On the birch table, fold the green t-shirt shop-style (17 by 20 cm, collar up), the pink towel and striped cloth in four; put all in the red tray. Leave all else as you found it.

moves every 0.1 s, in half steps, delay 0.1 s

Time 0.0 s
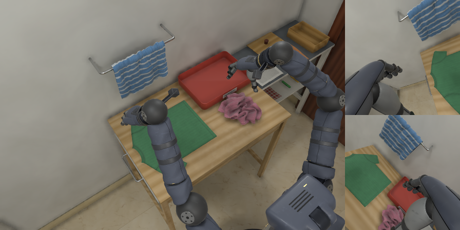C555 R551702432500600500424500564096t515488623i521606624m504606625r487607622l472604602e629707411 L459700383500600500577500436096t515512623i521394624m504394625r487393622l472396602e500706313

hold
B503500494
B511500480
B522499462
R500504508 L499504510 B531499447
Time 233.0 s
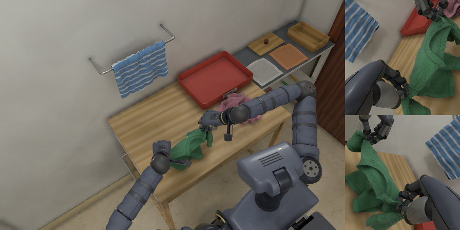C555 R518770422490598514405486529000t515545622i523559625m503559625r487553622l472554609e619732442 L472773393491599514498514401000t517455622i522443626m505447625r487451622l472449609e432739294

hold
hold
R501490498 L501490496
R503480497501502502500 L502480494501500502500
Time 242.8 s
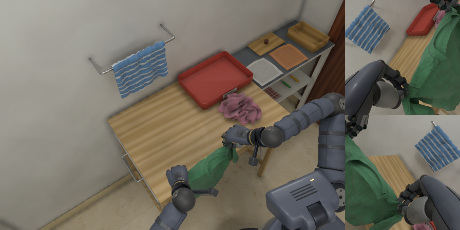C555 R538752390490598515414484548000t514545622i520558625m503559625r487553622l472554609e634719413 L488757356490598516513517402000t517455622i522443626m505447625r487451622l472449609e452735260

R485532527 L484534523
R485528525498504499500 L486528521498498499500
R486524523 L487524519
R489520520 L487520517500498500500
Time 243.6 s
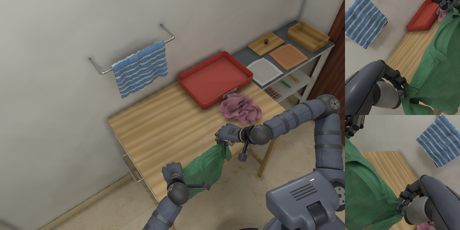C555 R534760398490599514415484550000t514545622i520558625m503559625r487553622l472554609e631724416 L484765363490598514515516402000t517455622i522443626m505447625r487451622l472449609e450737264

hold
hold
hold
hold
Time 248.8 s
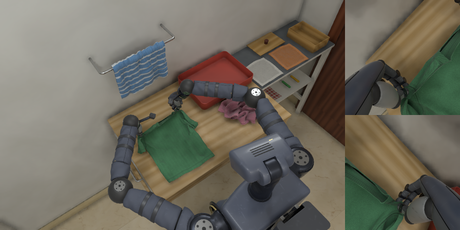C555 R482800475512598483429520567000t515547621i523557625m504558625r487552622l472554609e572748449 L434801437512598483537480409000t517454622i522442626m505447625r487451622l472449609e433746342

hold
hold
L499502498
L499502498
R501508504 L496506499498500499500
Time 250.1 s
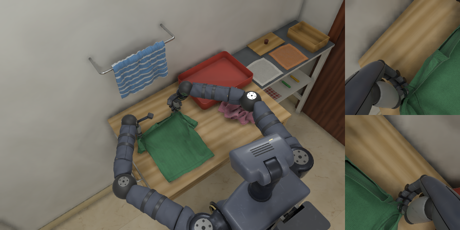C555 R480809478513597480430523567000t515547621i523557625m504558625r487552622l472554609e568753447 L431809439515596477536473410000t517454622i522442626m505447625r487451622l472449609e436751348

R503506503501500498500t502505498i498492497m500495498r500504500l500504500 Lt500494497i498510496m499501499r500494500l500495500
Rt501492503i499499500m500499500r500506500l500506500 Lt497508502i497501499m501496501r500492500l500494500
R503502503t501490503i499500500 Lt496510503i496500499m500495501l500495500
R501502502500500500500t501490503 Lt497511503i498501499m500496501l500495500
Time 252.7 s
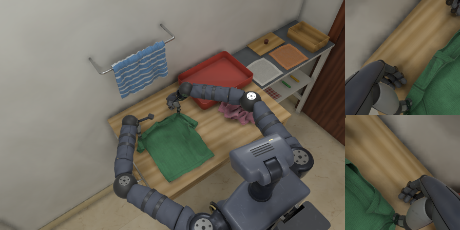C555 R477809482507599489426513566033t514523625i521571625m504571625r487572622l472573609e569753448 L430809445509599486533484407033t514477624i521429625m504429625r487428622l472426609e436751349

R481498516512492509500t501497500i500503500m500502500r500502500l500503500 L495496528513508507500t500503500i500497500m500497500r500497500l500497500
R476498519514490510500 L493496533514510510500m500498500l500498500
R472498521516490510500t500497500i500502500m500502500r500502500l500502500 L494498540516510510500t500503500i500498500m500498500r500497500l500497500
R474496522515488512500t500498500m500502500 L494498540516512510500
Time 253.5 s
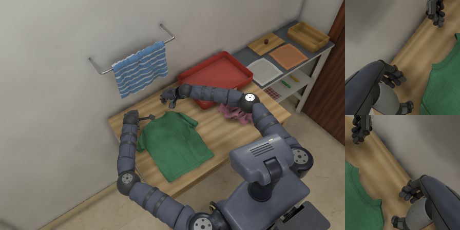C555 R468806490493599511417488554043t515518624i521576626m504576625r487576622l472578609e570754448 L426806459494600508520509402043t515482624i521424625m504424626r487423622l472422609e437753350

R519436507513494507500 L485434488515506512500e482474464
R524434504507494504500 L489436480508506508500e485472469
R531442500502494501500 L493442473501506502500e487476470
R539448492 L499448465500504500500
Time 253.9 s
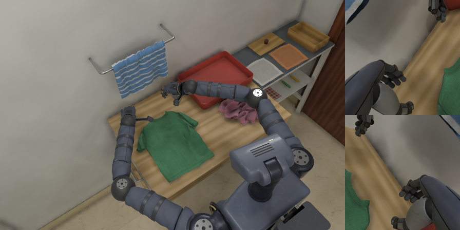C555 R473793491488598518415481549045t515517624i521577626m504576625r487577622l473579609e578748451 L423793456488598517514519403044t515483624i521424625m504423626r487423622l472421609e434748343

R548452484500496500500e557468511 L503452457500504500500
R551456478 L506454452
R554458477501498498500 L509460449498502499500
R550464476501498498500 L511464451498502499500
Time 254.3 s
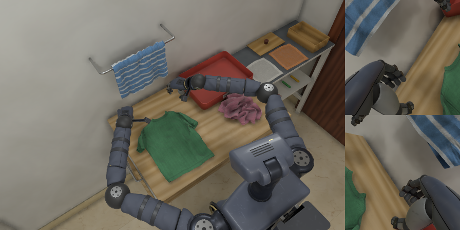C555 R484782487488598518414481547045t515517624i521577626m504576625r487577622l473579609e590742453 L424782445488598518511519402045t515483624i521424625m504423626r487423622l472421609e430744333

R547468477 L510470455
R545472479498498499500 L509472457500502500500
R541474480498498499500 L510476461
R524484488 L506484477
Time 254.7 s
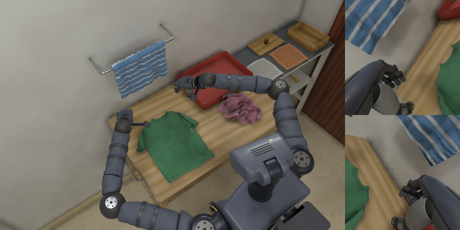C555 R493777483488598518413481546045t515517624i521577626m504576625r487577622l473579609e600740453 L426777437488598518510519402045t515483624i521424625m504423626r487423622l472421609e428742324

R507496496 L502494492
Le501492502
R499502502
hold
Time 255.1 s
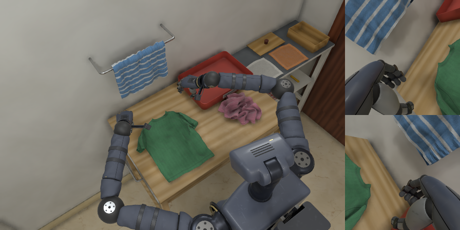C555 R494776482488598517413481545045t515517624i521577626m504576625r487577622l473579609e601740453 L426776435488598517510518402045t515483624i521424625m504423626r487423622l472421609e428741323

hold
hold
R502502499500496500500 L512500493498504499500
R505504495498490499500i500499500l500499500 L524500486499508498500
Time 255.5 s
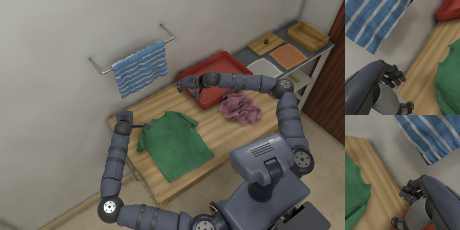C555 R495775482488598517413481545045t515517624i521577626m504576625r487577622l473579609e602740453 L426775435488598517510519402045t515483624i521424625m504423626r487423622l472421609e428741323

R508506494498488499500 L532500481499510498500
R506506493496488501500t500501500m500499500r500499500 L536500482499512498500t500499500m500501500
R506508493496488501500e510502501 L538502481497512497500
R508508494496486499500i500499500l500499500 L541504480497512497500t500498500i500501500r501501500l500501500
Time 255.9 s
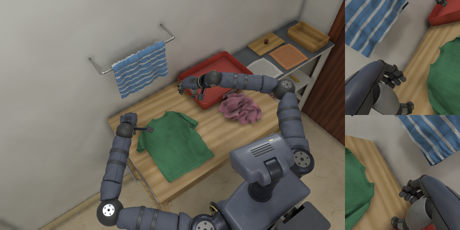C555 R496777480487598514409482537044t515517624i521576626m504576625r487577622l473579609e604741453 L434776431492598517501517401044t515483624i521424625m504424626r487423622l472421609e428742320

R508508492498484499500t500501500 L547504479497514497500t500499500
R509510490496482499500r500499500 L554504477497516497500t500499500m500501500
R509512488496480499500t500501500i500499500m500499500 L560506476495516497500
R511516488496478499500m500499500r500498500l500499500 L564508476495518497500t500499500i500501500
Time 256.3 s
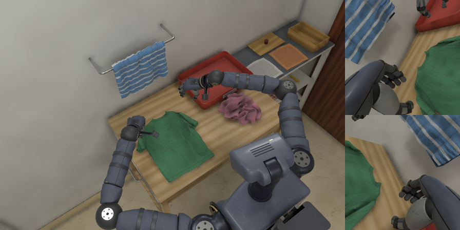C555 R498779478486599510405484525042t515518624i521575626m504575625r487576622l473578609e606743453 L445777426495599515491514401042t515481624i521425625m504425626r488424622l472422609e427742317

R511516488496476501500t500506499i500497499 L568512477495520495500e500498494
R509516488496474499500t500501500i500499500l500499500 L573512476495522495500m500501500r500501500l500501500e501496498
R510518486496474499500t500505500i500497500m500498500 L578514477495522497500
R508520486496472499500t500499500i500501500m500499500l500499500 L582514478495524497500
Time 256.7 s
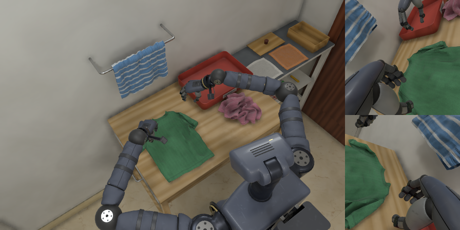C555 R500782476485599505402485510038t515521624i521573625m504575625r487574622l473577609e607748454 L459779421499599512478512403040t515481624i521425625m504425625r488424622l472423609e427742317

R508522486496470499500t500499500 L584518481495524497500
R508522486497470497500i500501500 L583518483495526497500
R508522486497470497500 L585520485496526499500
R505522487498470499500 L584520487496524499500e506496533
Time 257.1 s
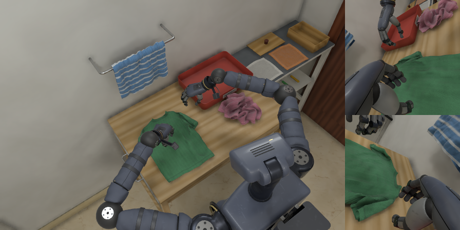C555 R501787472486599499402486489038t515521624i521574625m504573625r487574622l473576609e606753454 L477783416503600508461509408040t515481624i521425625m504426625r488425622l472423609e427743321

R504524486498470499500 L585522491494524500500
R503524488499470498500 L583524497493524502500
R503524488501472498500e484510500 L581528500493522502500
R501524488501474498500 L576530501493520504500
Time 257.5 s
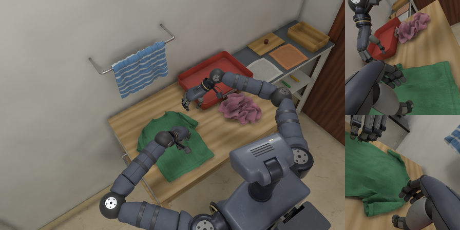C555 R502793469488599495407487465038t515520624i521573625m504574625r487574622l473576609e603757454 L496789415502600503444504417040t515481624i521425625m504426625r488425622l472423609e430743332

R501520488501476498500 L571528504493520504500
R501520488501478498500 L567526505495520505500
R501520490501480498500 L562526508495516505500e526496559
R501518490501480498500 L556526508495514505500e530494558
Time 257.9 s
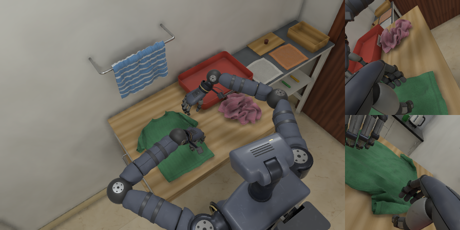C555 R503797467489599494413488452038t515520624i521573625m504574625r487574622l473576609e599759454 L509794415499600498434498425040t515481624i521425625m504426625r488425622l472423609e435743346

R498516491502482501500 L549522509497514505500
R500516494502486501500 L546520508497514505500
R500514494501486498500 L541518509497510503500
R500512494501488498500 L537518508497510503500
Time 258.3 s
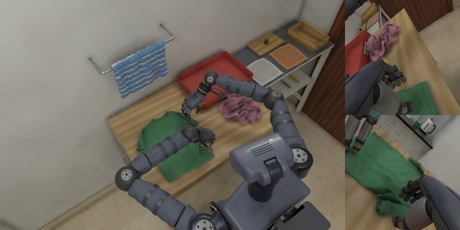C555 R503801465491599493421489440038t515520624i521573625m504574625r487574622l473576609e595761454 L521799417494600495426493433040t515481624i521425625m504426625r488425622l472423609e442743356

R498510493502488499500 L531518506497508503500
R499510496502490501500 L528516505497508503500
R499506496500494500500 L518508503
L508502502
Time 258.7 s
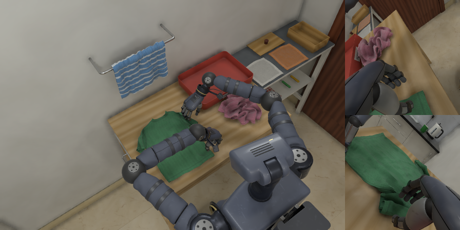C555 R502803464492599493425489435038t515520624i521573625m504574625r487574622l473576609e593762454 L526802418492599493423490437040t515481624i521425625m504426625r488425622l472423609e446744361

hold
L498500499500500500500
hold
R500506500 L500506500
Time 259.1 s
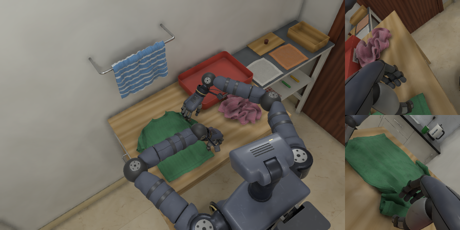C555 R502802464492599493425490435038t515520624i521573625m504574625r487574622l473576609e593762454 L526802418492599493423490437040t515481624i521425625m504426625r488425622l472423609e446744362

R500512500 L501512498
R500522500 L501522498
R500528500 L498528499
R498530499 L498530499
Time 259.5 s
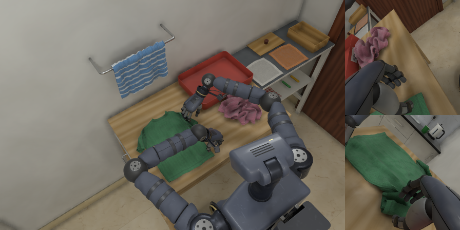C555 R502807464492599493425490435038t515520624i521573625m504574625r487574622l473576609e593764453 L526806418492599493423489437040t515481624i521425625m504426625r488425622l472423609e446747362

R498528499 L498528499
R500524500 L499524498
R500518500r500497500l500497500 L499518498t500497500i500503500m500502500r500503500l500503500
R500508500t500506499i500497500m500498500r500494500l500494500 Lt500492499i500504499m500503499
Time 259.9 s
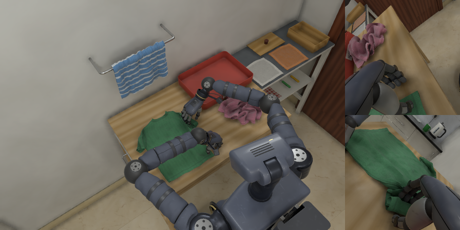C555 R502811464492599493425489435038t515520624i521573625m504574625r487574622l473576609e593767453 L526811418492599493423489437040t515481624i521426625m504426625r488425622l472423609e445749362

Rt501515497i500493499m500496499 L497504497t501481496i499510498m500505498r500506500l500506500
Rt502528492i500486497m500493498 L495504497t503470490i499516496m500509497r500506500l500506500
Rt503529490i500484496m500491498r500497500l500498500 L495502497t503470488i499517495m501510497r500506500l500506500
Rt504532485i499481494m500488497r500496500l500496500 L495500497t503476489i500515496m501510498r500505500l500505500
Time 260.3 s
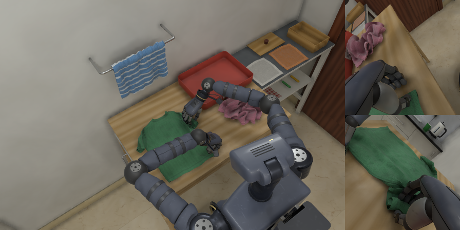C555 R502812464492599493425490435011t516540620i521563623m504568624r487568622l473570609e593767453 L525812417492599493423490437006t517457619i520439623m504433623r488432622l472430609e445750361

Rt503521490i499485495m500490498r500495500l500495500 L497500497t501490496i500509498m500507499r499505500l500505500
Ri499484494m500492498r500495500l500494500 L497500497t498520509i501492503m499494503r499503500l500503500
R500502500t503519490i500482494m501492498r500495500l500495500 L497500497t499509506i500499501m500497503r500504500l501504500
Rr500495500l500495500 L497500495t498517507i500496502m500498503r500501500l501501500
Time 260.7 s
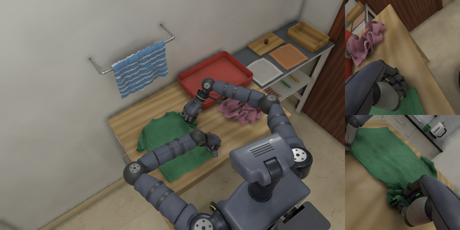C555 R502812464492599493425489435000t516548618i520562624m504561623r487562622l473564609e593767453 L524812417492599493423490437007t516460622i521439624m504436624r487437622l472436610e444750360

Rt503520489i500480493m501491497r500496500 L497500495t500503502i500498501m500500501r500502500l500502500
Rt503522487i500479492m500490496r500497500l500497500 L495502497t501488496i500506499m500503499r500502500l500502500
Rt503523487r500498500 L495502497t502477491i500510497m500505498r500503500
Rt504524486i499478491m500489496r500498500l500498500 L495502497t504470485i499516494m500509497l500502500
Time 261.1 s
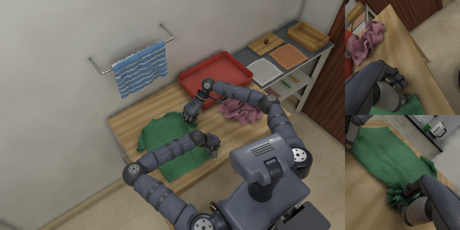C555 R502812464492599493425489435000t517547619i522561625m504561624r487558622l472560609e593767453 L524812416492599494423490437002t516457621i521441624m504438624r487440622l472438610e443750359

Rt503525485i497478491 L497500497t503477487i499514494m500508497r500502500l500502500
Rt503525485i498477491m501488496r500498500l500498500 L497500495t504480488i499515494l500502500
Ri501476490 L497500497t500512507i500500502m500500503r500506500l500506500
Rt504526484r500498500 Lt500511507l500506500
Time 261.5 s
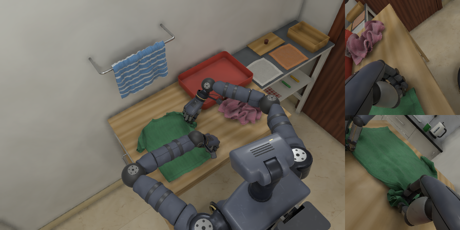C555 R502812464492599493425489435000t518547619i523561625m504560625r487556622l472558609e593767453 L523812415492599494423490437000t515447618i521442624m504444623r487442622l472440610e443750359

Ri496476490m500488495l500499500 L498502499t500509505i500502501m500501502r500506499l500506500
Rt504527484l500499500 Lt500500502i500505500m500505500r500506499l500506500
Rr500499500 Lt500496500i500505500r500506500l500506500
Rt502528483m500487494r500498500l500498500 Li500506500m500505500
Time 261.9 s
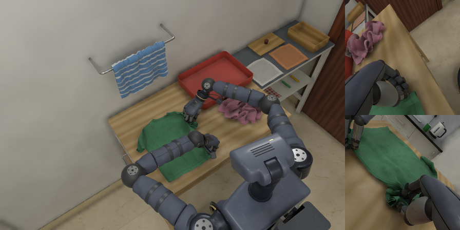C555 R502812464492599493425489435000t519547619i527560625m504559625r487555622l472557609e593767453 L523812415492599494423490437000t515456625i521444626m504446625r487450621l472448610e443750358

Li500507499m500505500
Ri492477490 Li500508498m500506499
Rt504526484m501488495r500498500l500499500 Lt501491496i499508497m500503498
Rt504526484i493476489 Lt503473488i498516493m501507496
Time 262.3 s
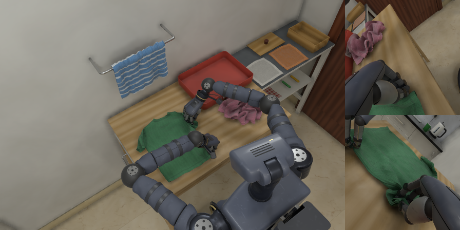C555 R502812464492599493425489435000t515550619i524559626m503557624r487553622l472555609e593767453 L523812415492599494423490437000t515457625i521448626m504451626r487453622l472452610e443750358

Rl500499500 Lt506458477i498523489m501510494
Ri497474488l500499500 Lt507456473i499525487m501512493
Rt506526483 Lm502511493
Lt509461475
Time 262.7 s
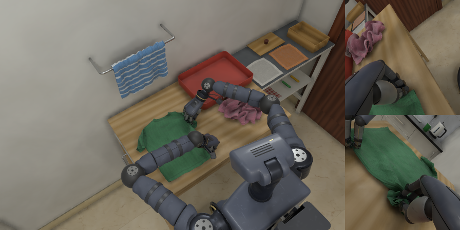C555 R502812464492599493425489435000t514551619i523560626m502557625r487552622l472554609e593767453 L522812415492599494423490437000t513451623i521448626m504450625r487453622l472452610e443750358

hold
hold
Lm498512493
hold
hold
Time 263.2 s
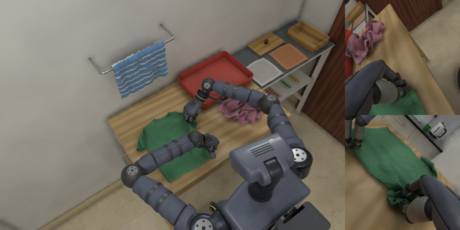C555 R502812464492599493425489435000t514551619i523560626m502557625r487552622l472553609e593767453 L522812415492599494423490437000t514451623i522447626m506450625r487453622l472452610e443750358

hold
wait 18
L502494501t507465477i497524487l500499500
L502484501t505478488i498516492m500507496r500497500l500497500
L503478503t502502499i499501498m500497499r500492500l500492500
